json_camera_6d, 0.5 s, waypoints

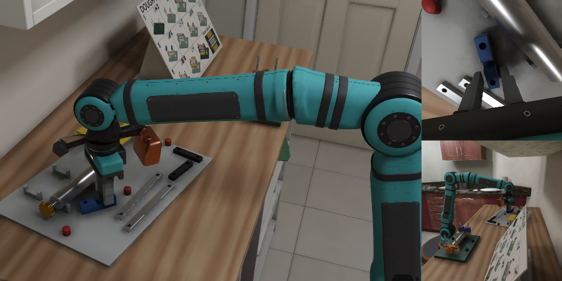R -228 117 1197, -6 83 55, -48 -51 71, 27. Camera 807, 6 -83 -55
{"arm": {"position": [-0.228, 0.117, 1.197], "rotation": [-0.873, 0.222, -0.435, -0.484, -0.507, 0.713], "gripper": 0.027}}

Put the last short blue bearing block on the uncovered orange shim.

{"arm": {"position": [-0.228, 0.122, 1.200], "rotation": [-0.869, 0.228, -0.440, -0.492, -0.504, 0.710], "gripper": 0.000}}
